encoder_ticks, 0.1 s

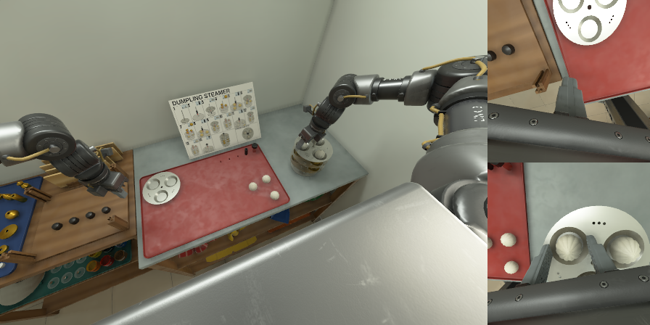R joints 93 64 -117 99 -54 -6 -72, 505 -471 164, 20 6 -98, 26 -97 0, 52. L joints 95 34 -115 99 -67 1 -55, 521 267 187, 0 0 -100, -50 -87 0, 0. Torso joints 860. Base. Head -22 54. Camera 118 -27 745, 54 -22 -81, -37 -93 0
3105,2776,716,3169,1431,1980,1230,52,3133,2432,736,3179,1284,2060,1420,0,860,0,0,2048,1799,2666

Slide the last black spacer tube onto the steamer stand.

3115,2779,718,3175,1420,1983,1233,52,3133,2433,736,3179,1284,2060,1420,0,860,0,0,2048,1798,2666
